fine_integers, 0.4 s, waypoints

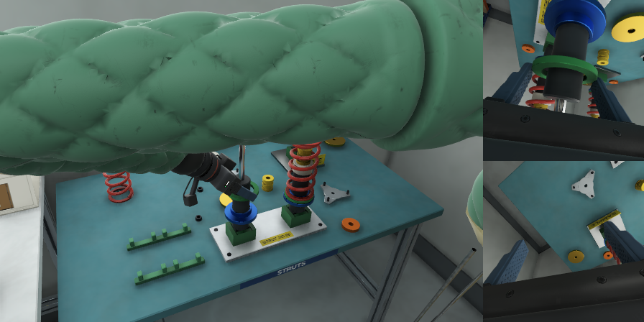R 626 -73 381, 0 0 -100, 25 97 0, 106. L 542 372 189, 17 -69 -71, 97 26 -1, 81. Camera -136 605 744, 79 -27 -55, -31 -95 2
62625,-7262,38145,4028,31153,-33,10570,54203,37239,18890,14911,19450,-6288,8136

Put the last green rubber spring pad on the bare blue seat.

62726,-7273,38070,4037,31163,-25,10570,54299,37270,14752,14924,19464,-6236,7184
